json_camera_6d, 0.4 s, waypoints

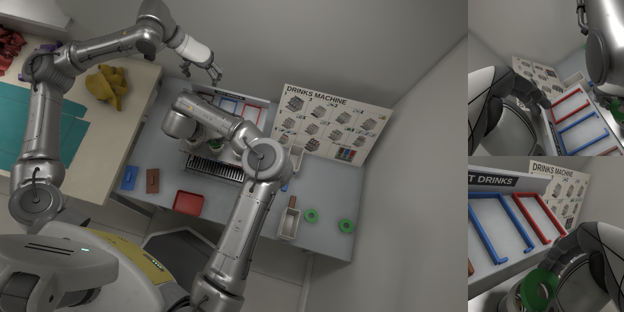R -67 -64 1086, 0 34 94, 97 -22 8, 51, tips 13 15 134, 26 81 136, 7 82 135, -11 46 60. L -104 -249 947, 0 33 94, -97 -22 8, 73, tips 11 -6 134, 26 -96 136, 7 -96 135, -11 -44 71. Base. Camera 1271, 0 -33 -94
{"right": {"position": [-0.067, -0.064, 1.086], "rotation": [-0.235, -0.915, 0.328, 0.972, -0.223, 0.076], "gripper": 0.051, "thumb": [0.013, 0.015, 0.134], "index": [0.026, 0.081, 0.136], "middle": [0.007, 0.082, 0.135], "ring": [-0.011, 0.046, 0.060]}, "left": {"position": [-0.104, -0.249, 0.947], "rotation": [-0.230, 0.918, -0.323, -0.973, -0.215, 0.081], "gripper": 0.073, "thumb": [0.011, -0.006, 0.134], "index": [0.026, -0.096, 0.136], "middle": [0.007, -0.096, 0.135], "ring": [-0.011, -0.044, 0.071]}, "base": [0.000, 0.000, 0.000]}

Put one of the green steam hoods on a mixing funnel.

{"right": {"position": [-0.067, -0.063, 1.089], "rotation": [-0.236, -0.916, 0.324, 0.972, -0.223, 0.078], "gripper": 0.036, "thumb": [0.012, 0.030, 0.132], "index": [0.025, 0.073, 0.134], "middle": [0.008, 0.076, 0.133], "ring": [-0.011, 0.045, 0.061]}, "left": {"position": [-0.104, -0.249, 0.947], "rotation": [-0.230, 0.918, -0.323, -0.973, -0.216, 0.080], "gripper": 0.073, "thumb": [0.011, -0.006, 0.134], "index": [0.026, -0.096, 0.136], "middle": [0.007, -0.096, 0.135], "ring": [-0.011, -0.044, 0.071]}, "base": [0.000, 0.000, 0.000]}
